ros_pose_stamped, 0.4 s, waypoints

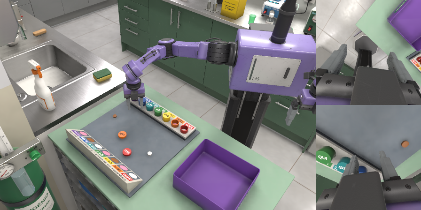R 264 -605 971, -1 1 -100, 27 -96 -1, 49. L 487 44 1206, 0 0 -100, 0 -100 0, 94. Base. Camera 1191 -340 1845, -73 -12 -67, -17 98 1
right_pose: {position: {x: 0.2642, y: -0.6051, z: 0.9711}, orientation: {x: -0.990, y: -0.138, z: 0.003, w: 0.005}}
right_gripper: {position: 0.0491}
left_pose: {position: {x: 0.4871, y: 0.0444, z: 1.2057}, orientation: {x: 1.000, y: 0.000, z: 0.001, w: 0.000}}
left_gripper: {position: 0.0940}
base: {forward: 0.0000, left: 0.0000, turn_left: 0.000}

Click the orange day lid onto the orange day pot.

right_pose: {position: {x: 0.3986, y: -0.6349, z: 0.9533}, orientation: {x: -0.991, y: -0.133, z: 0.002, w: -0.001}}
base: {forward: 0.0001, left: 0.0000, turn_left: 0.000}
